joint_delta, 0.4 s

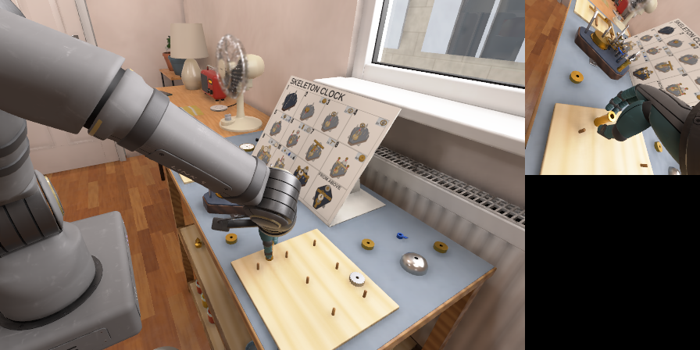R joints 74 29 49 115 23 42 -99, 426 -97 40, 0 0 -100, 61 79 0, 27, tips 13 20 105, 20 59 105, 6 59 105. Torso joints 449. Base. Camera 220 -437 428, 42 76 -50, 88 -48 1

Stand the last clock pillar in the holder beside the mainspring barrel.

R502500500503500499497489t500506500i500495500m500495500
